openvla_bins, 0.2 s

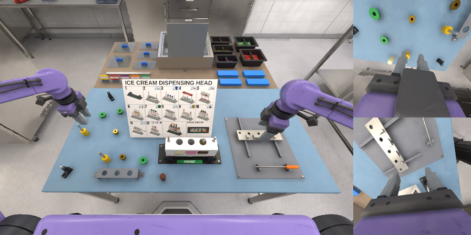R 346 53 592, 0 57 82, -30 78 -55, 67. L -400 3 645, 0 57 82, 0 82 -57, 32. Base. Head 0 55. Camera 692, 0 -58 -82

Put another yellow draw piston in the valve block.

128 128 128 128 128 128 181 98 130 139 128 129 127 86 128 128 128 128 128
